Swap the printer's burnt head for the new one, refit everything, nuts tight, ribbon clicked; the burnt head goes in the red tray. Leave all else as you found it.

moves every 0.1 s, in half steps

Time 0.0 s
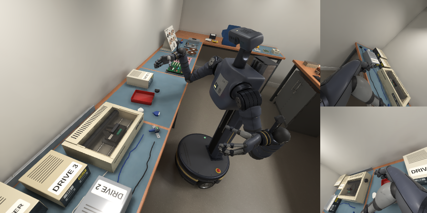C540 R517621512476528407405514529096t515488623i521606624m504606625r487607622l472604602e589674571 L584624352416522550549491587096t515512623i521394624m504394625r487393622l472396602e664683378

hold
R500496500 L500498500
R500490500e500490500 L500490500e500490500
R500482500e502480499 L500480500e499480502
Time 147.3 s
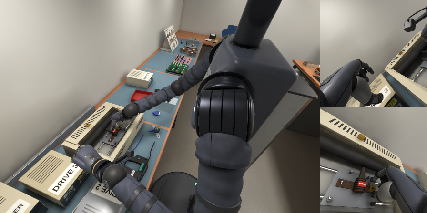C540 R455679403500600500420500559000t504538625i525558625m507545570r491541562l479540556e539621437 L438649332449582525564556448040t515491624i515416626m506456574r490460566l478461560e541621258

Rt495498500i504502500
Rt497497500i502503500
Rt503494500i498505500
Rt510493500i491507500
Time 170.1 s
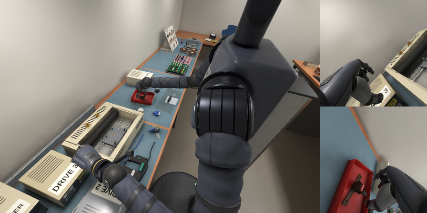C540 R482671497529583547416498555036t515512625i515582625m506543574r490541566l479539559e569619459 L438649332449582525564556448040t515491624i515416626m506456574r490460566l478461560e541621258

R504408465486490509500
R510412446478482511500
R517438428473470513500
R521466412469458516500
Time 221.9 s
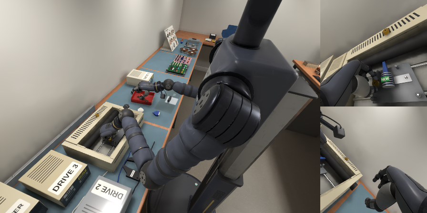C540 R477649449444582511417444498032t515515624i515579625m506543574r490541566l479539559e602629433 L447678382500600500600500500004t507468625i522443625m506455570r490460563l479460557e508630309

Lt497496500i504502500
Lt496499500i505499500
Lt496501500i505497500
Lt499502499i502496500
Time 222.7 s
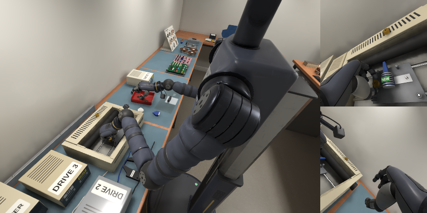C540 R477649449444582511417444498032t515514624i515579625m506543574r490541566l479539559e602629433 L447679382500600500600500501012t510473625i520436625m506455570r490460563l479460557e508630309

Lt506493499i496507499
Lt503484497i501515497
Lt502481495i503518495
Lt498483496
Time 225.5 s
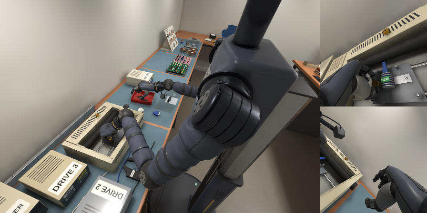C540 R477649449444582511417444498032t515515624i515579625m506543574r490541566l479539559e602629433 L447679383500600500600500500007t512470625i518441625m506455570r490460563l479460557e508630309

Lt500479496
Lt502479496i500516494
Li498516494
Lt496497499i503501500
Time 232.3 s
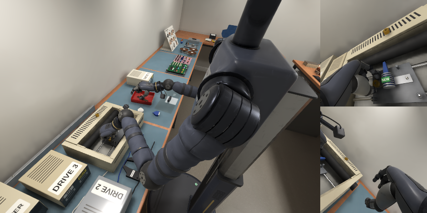C540 R477649448444582511417444498032t515515624i515579625m506543574r490541566l479539559e602629433 L447679382500600500600500501009t505471626i525439625m506455570r490460563l479460557e508630309

Lt511502499i490499500
Lt506493498i496507498
Lt503485496i501515496
Lt502481496i503518495
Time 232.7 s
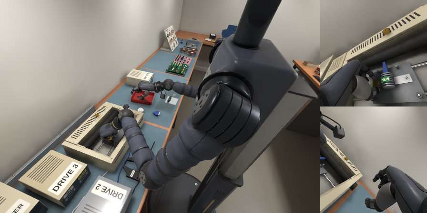C540 R477649449444582511417444498032t515515624i515579625m506543574r490541566l479539559e602629433 L447679382500600500600500501010t515472625i516439625m506455570r490460563l479460557e508630309

Lt498483496
Lt497483496i503516495
Lt497482495i503516494
Lt498481495i503517494
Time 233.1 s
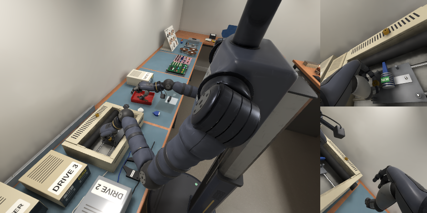C540 R477649449444582511417444498032t515515624i515579625m506543574r490541566l479539559e602629433 L447679383500600500600500500007t513470625i517441626m506455570r490460563l479460557e508630309

hold
Lt499480496i502517494
Lt500479496i502517494
hold
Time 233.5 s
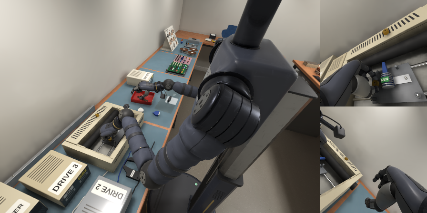C540 R477649449444582511417444498032t515515624i515579625m506543574r490541566l479539559e602629433 L447678383500600500600500501005t511469626i521443626m506455570r490460563l479460557e508630309

Li499516494
Lt493497499i503499500
Lt491499499i505497500
Lt492500499i504495500
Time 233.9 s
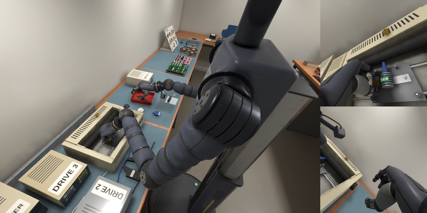C540 R477649449444582511417444498032t515514624i515579625m506543574r490541566l479539559e602629433 L447678383500600500600500501003t504468626i527445625m506455570r490460563l479460557e508630309

Lt499502499i499494500
Lt508506499i492492500
Lt513507500i487493501
Lt513504500i489497500
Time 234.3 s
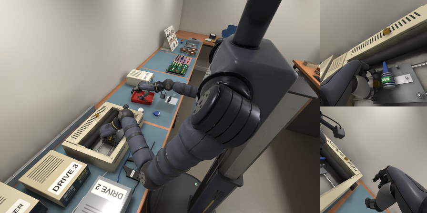C540 R477649449444582511417444498032t515515624i515579625m506543574r490541566l479539559e602629433 L447679382500600500600500501011t508472625i522437625m506455570r490460563l479460557e508630309

Lt508497499i494504499
Lt504488497i500513497
Lt502482496i502518496
Lt498483496i503516495
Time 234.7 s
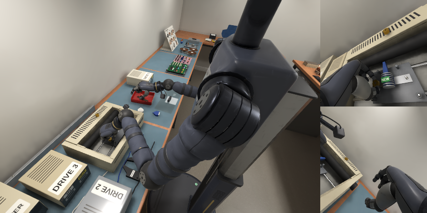C540 R477649449444582511417444498032t515515624i515579625m506543574r490541566l479539559e602629433 L447679382500600500600500500008t515470624i516441625m506455570r490460563l479460557e508630309

Lt498483496
Lt498483495i503516494
Lt499482495
Lt499481495i503516494
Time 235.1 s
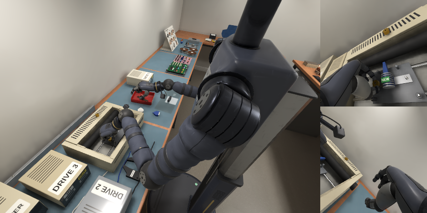C540 R477649449444582511417444498032t515515624i515579625m506543574r490541566l479539559e602629433 L447679382500600500600500501007t513470625i517441625m506455570r490460563l479460557e508630309

Lt498480496
Lt499479496i503517494
hold
Lt501479496i500518494
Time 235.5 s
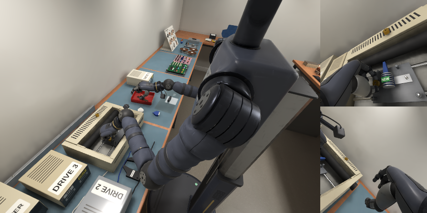C540 R477649449444582511417444498032t515514624i515579625m506543574r490541566l479539559e602629433 L447678382500600500600500501005t510469626i523443626m506455570r490460563l479460557e508630309

Lt492495499i503503500
Lt492498499i505497501
Lt492500499i505494501
Lt498502499i502494500
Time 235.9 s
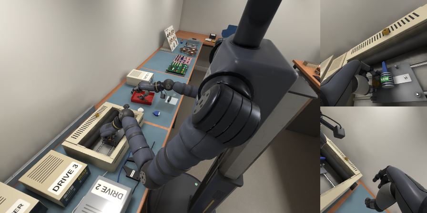C540 R477649449444582510417444498032t515515624i515579625m506543574r490541566l479539559e602629433 L448679383500600500600500501002t503467626i528445625m506455570r490460563l479460557e508630309

Lt505505500i495493500
Lt512507500i488493500
Lt514506500i487494500
Lt510500499i491500499
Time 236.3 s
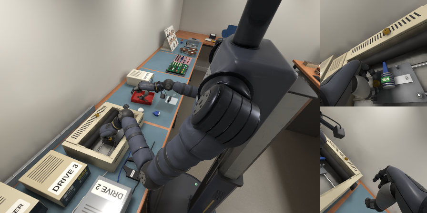C540 R477649449444582511417444498032t515514624i515579625m506543574r490541566l479539559e602629433 L447679382500600500600500501012t511473625i519436626m506455570r490460563l479460557e508630309

Lt505491498i497509498
Lt502483496i502517496
Lt502481496i503517496
Lt498483496i503516495
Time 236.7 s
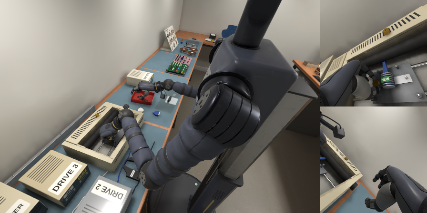C540 R477649449444582511417444498032t515515624i515579625m506543574r490541566l479539559e602629433 L447679382500600500600500500008t516470625i516441625m506455570r490460563l479460557e508630309

L500500500t497483495
Lt497482495i503516494
Lt498481495i503517494
Lt498480495
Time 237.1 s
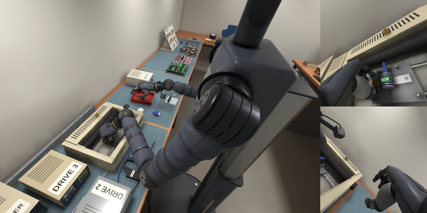C540 R477649449444582511417444498032t515515624i515579625m506543574r490541566l479539559e602629433 L447679383500600500600500501007t513470625i519442626m506455570r490460563l479460557e508630309

Li502517494
Lt499479496
Li500517494
Li498516494
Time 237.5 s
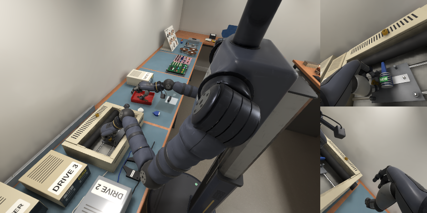C540 R477649449444582511417444498032t515515624i515579625m506543574r490541566l479539559e602629433 L448678383500600501600500500001t511467626i523447624m506455570r490460563l479460557e508630310

Lt499489498i500506498
Lt492496498i503498500
Lt488501499i507489503
Lt491502499i506486504
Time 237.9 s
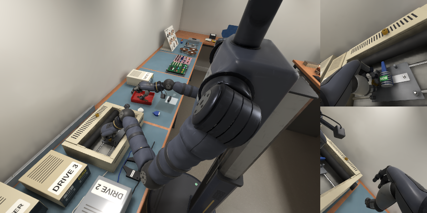C540 R477649449444582511418444498032t515515624i515579625m506543574r490541566l479539559e602629433 L448678383500600500600500500000t502466625i524455621m506455570r490460563l479460557e509630310

Lt500506499i501484504
Lt509507500i496482504
Lt512507500i491487502
Lt499499500i501502500
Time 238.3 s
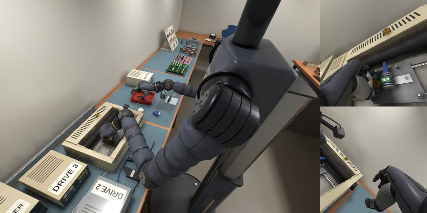C540 R476649448444582510417444498032t515515624i515579625m506543574r490541566l479539559e602629433 L447679382500600500600500501013t511473625i519437625m506455570r490460563l479460557e508630309

Lt502499500i498499500m500501502r500500501l500500501
Lt505500499i496497500m500501504r500500502l500500502
L501500502t506501499i492494500
R500500500 Lt506501499r500500502l500500502
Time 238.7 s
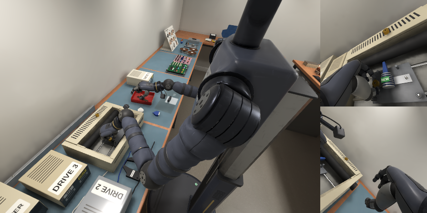C540 R477649449444582511417444498032t515515624i515579625m506543574r490541566l479539559e602629433 L447679382500600500600500501012t513472625i517435625m506456573r490460565l479460558e508630309

Lt502500500i499499500
R500500500 Lt501494500i500505500
Li500505500
Lt500499500i500505500
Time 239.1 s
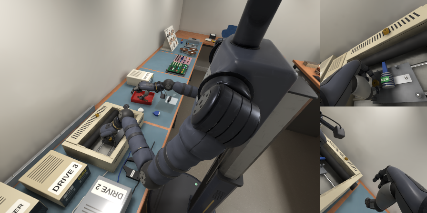C540 R477649449444582511417444498032t515514624i515579625m506543574r490541566l479539559e602629433 L447679383500600500600500500009t515470625i515438626m507456574r490460566l479460559e508630309

L499500498i500505500
Li500503500
Lt501491498i501505498
Lt501485496i502509496m500500497r500500498l500500498
Lt501481494i502512495r500500497
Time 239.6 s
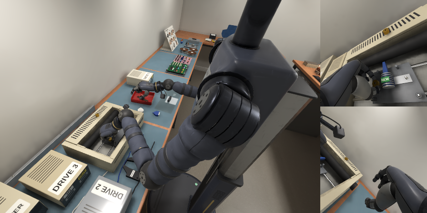C540 R477649449444582511417444498032t515514624i515579625m506543574r490541566l479539559e602629433 L447679382500600500600500500007t515470625i516440625m507456573r490460566l479460559e508630309

Lt501483495m500500497l501500497
Li502513496m500500497r500500497
Lm500500497r500500497l501499498
Lm500500497l500500498
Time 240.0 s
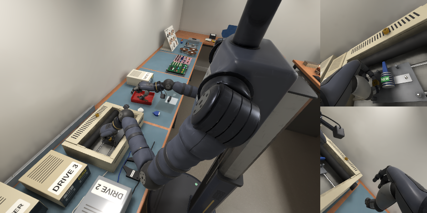C540 R477649449444582511417444498032t515514624i515579625m506543574r490541566l479539559e602629433 L447679382500600500600500500006t515469624i516440625m507456569r491460562l479460556e508630309

Lm500500497r500500497l500500498
hold
Lm500500497r500500497l500500498
hold
Lm500500497r499499498l500499498
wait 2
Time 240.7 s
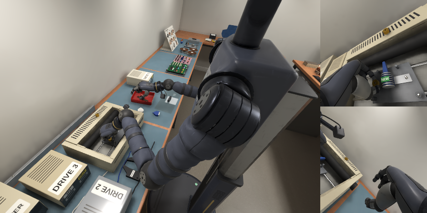C540 R477649449444582511417444498032t515515624i515579625m506543574r490541566l479539559e602629433 L447679382500600500600500501006t515469624i516440625m507456564r490460557l479460552e508630309

Lm500499499r500498499l500499499
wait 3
Lt501492498i501507498m500500501r500501501l500500501
Lt500504500i500496500m500500502r500501502l500501502
Lt500505500i500495500m500501503r500501503
Lm500501503l501501502
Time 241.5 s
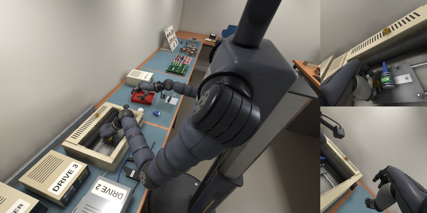C540 R477649449444582511417444498032t515515624i515579625m506543574r490541566l479539559e602629433 L447679382500600500600500501011t515472625i516438625m507455565r490459558l478459553e508630309

Lt501502500i499498500r500500502l501500502
Lm500500502r500500502
Lt501498500i499501500
Lt501493499i501507499m500500502l500500501
Lt501485497i502514497r500500501
